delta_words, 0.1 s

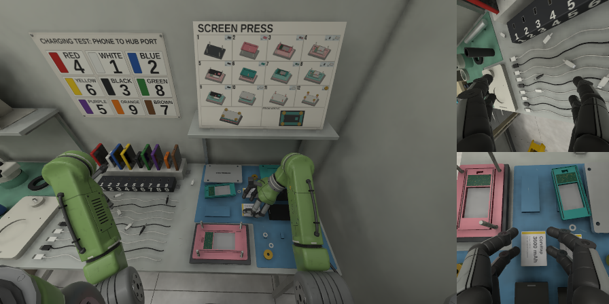R 81 594 345, -50 87 0, 2 0 100, 46, tips 18 -31 147, 18 31 147, -18 31 147, -18 -31 146. L -489 519 319, -47 86 21, 81 51 -29, 126, tips 18 74 147, 18 -74 146, -18 -74 146, -18 74 147. Base. Camera 650, 0 68 74, 100 0 0

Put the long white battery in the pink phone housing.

R left 1 down 2 tipaway 0 open 1t500500500i500500500 L right 0t500500500i500500500m500500500r500500500 B500500500
